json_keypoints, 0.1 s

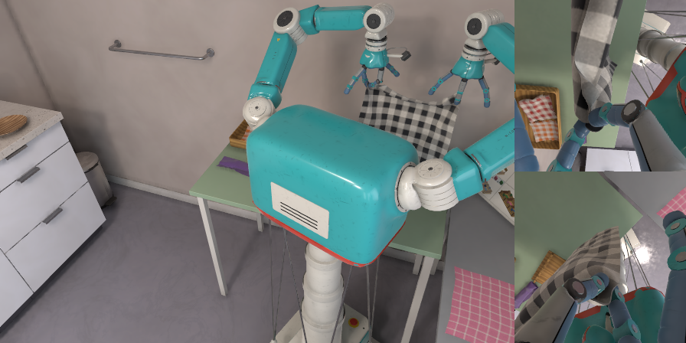R 406 -179 496, -3 6 -100, -98 -20 1, 0, tips 0 2 123, 76 0 122, 0 9 128, -75 0 122. L 330 59 499, 0 0 -100, -37 -93 0, 0, tips 0 -5 113, 99 0 106, 0 -17 119, -96 0 108. Base. Camera -714 -475 1095, 54 57 -62, 67 -74 -9
{"right": {"points": [408.9, -186.7, 616.2, 415.3, -177.0, 496.3, 395.7, -181.1, 496.6], "thumb": [0.0, 1.7, 122.5], "index": [75.5, 0.0, 121.7], "middle": [0.0, 8.8, 127.9], "ring": [-75.5, 0.0, 122.0]}, "left": {"points": [330.2, 59.2, 619.3, 326.0, 50.0, 499.3, 333.3, 68.6, 499.3], "thumb": [0.0, -5.1, 113.2], "index": [98.7, 0.0, 106.1], "middle": [0.0, -17.2, 119.2], "ring": [-95.9, 0.0, 108.3]}, "base": [0.0, 0.0, 0.000]}

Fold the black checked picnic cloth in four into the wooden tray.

{"right": {"points": [407.6, -188.8, 616.7, 414.3, -178.9, 496.9, 394.7, -183.0, 497.1], "thumb": [0.0, 23.2, 105.4], "index": [75.6, 0.0, 121.6], "middle": [0.0, -32.6, 95.0], "ring": [-75.4, 0.0, 122.1]}, "left": {"points": [329.4, 58.5, 619.6, 325.3, 49.4, 499.6, 332.6, 68.0, 499.6], "thumb": [0.0, -8.0, 111.0], "index": [97.9, 0.0, 106.9], "middle": [0.0, -6.9, 113.9], "ring": [-96.1, 0.0, 108.1]}, "base": [9.6, -1.3, 0.024]}
